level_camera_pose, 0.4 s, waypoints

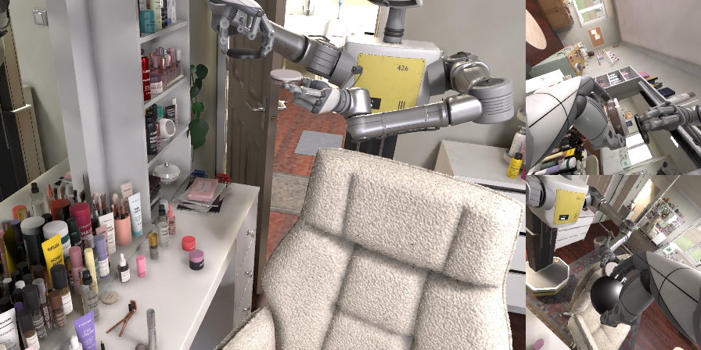R -31 229 1105, 1 100 0, 100 -1 0, 73, tips 11 6 134, 26 94 136, 7 96 135, -11 46 60. L 81 297 1097, -94 -34 6, 9 -6 99, 49, tips 12 -9 134, 16 -98 136, 7 -49 67, -12 -47 60. Camera 921, 3 45 89, 100 -6 0
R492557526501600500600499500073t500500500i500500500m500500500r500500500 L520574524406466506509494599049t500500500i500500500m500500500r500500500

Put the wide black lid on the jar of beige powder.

R512560524503600500596497527058t502539494i497480499m500481497 L520574524406466506509494599034t504454489i504546493m500501501
